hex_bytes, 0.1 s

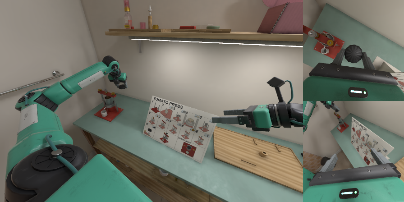R 270 272 279, -60 58 56, 78 25 57, 110. L -220 353 680, 5 90 43, 99 0 -12, 56. Base. Camera 656, 0 58 81, 100 0 0

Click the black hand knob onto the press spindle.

8007F97FD8008008000007FC7FD7FA80080080094B7B692A800
